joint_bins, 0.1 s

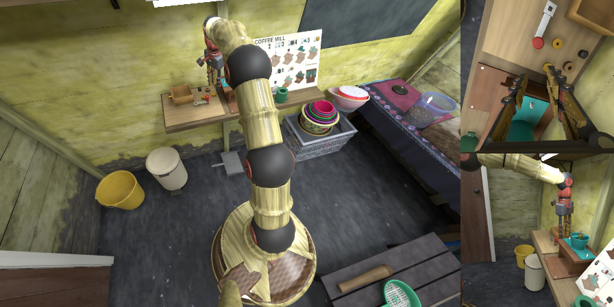R joints 19 32 16 57 1 67 61, 757 -243 903, 14 -3 -99, 98 17 13, 36. Torso joints 6. Base. Camera 36 150 1484, 44 -30 -84, -56 -83 0

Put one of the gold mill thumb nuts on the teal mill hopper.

127 144 121 113 128 140 118 70 128 128 128 128
